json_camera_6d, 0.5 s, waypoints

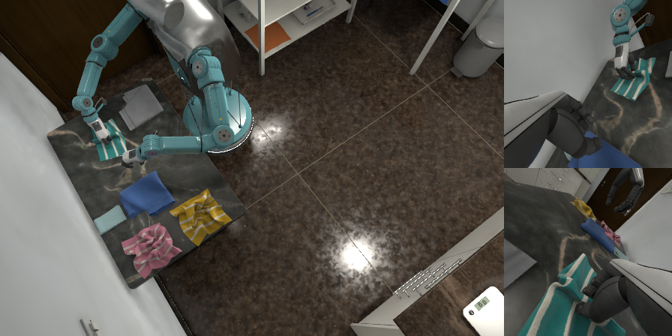R -696 -138 1845, 4 38 93, 43 83 -35, 2, tips 15 30 125, 20 46 124, 5 49 125. L -505 -20 1645, -5 38 92, 99 -7 9, 26, tips 15 -26 124, 21 -68 125, 4 -68 125. Base. Camera 2409, -3 -37 -93
{"right": {"position": [-0.696, -0.138, 1.845], "rotation": [0.900, -0.416, 0.133, 0.435, 0.828, -0.355], "gripper": 0.002, "thumb": [0.015, 0.030, 0.125], "index": [0.020, 0.046, 0.124], "middle": [0.005, 0.049, 0.125]}, "left": {"position": [-0.505, -0.020, 1.645], "rotation": [-0.098, -0.922, 0.374, 0.994, -0.070, 0.088], "gripper": 0.026, "thumb": [0.015, -0.026, 0.124], "index": [0.021, -0.068, 0.125], "middle": [0.004, -0.068, 0.125]}, "base": [0.000, 0.000, 0.000]}

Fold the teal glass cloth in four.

{"right": {"position": [-0.697, -0.146, 1.829], "rotation": [0.899, -0.417, 0.131, 0.435, 0.823, -0.365], "gripper": 0.000, "thumb": [0.016, 0.043, 0.121], "index": [0.020, 0.041, 0.122], "middle": [0.005, 0.047, 0.124]}, "left": {"position": [-0.505, -0.019, 1.645], "rotation": [-0.097, -0.922, 0.374, 0.994, -0.070, 0.086], "gripper": 0.026, "thumb": [0.015, -0.026, 0.124], "index": [0.021, -0.068, 0.125], "middle": [0.004, -0.068, 0.125]}, "base": [0.000, 0.000, 0.000]}
